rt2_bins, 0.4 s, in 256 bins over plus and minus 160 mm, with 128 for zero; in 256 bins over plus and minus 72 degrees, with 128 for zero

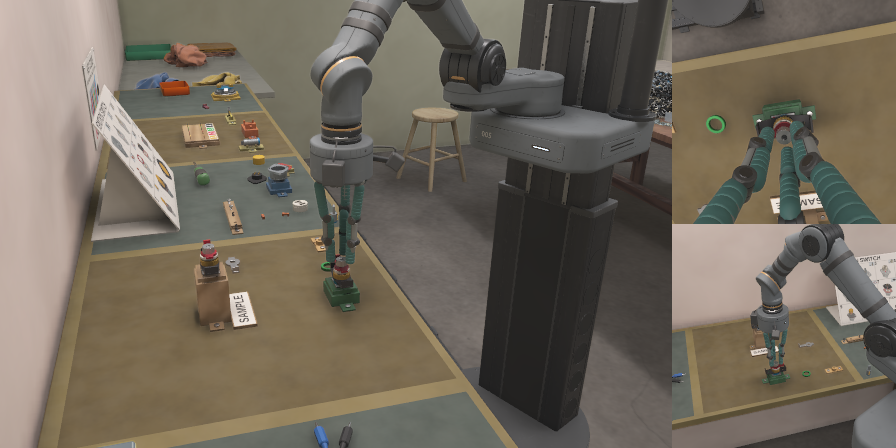R 599 28 87, 0 -1 -100, -15 99 -1, 23. Base. Camera 1226 772 562, -58 -71 -40, -77 64 0

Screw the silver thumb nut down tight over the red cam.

0 128 128 128 128 128 214 210 128 128 128
